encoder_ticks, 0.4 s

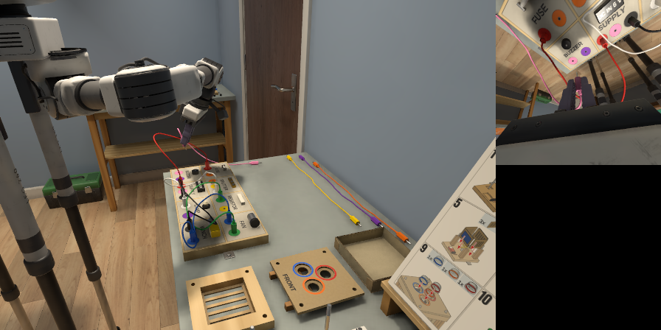R joints 62 97 -89 131 -59 85 92, 518 60 951, -38 17 -91, -43 -90 1, 12. Torso joints 646. Base. Camera 455 -869 1285, 25 87 -43, 96 -28 -3
2756,3157,1040,3535,1380,3019,3096,12,646,0,0,2048

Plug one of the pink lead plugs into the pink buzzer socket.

2676,3073,936,3479,1393,3042,2998,0,646,0,0,2048
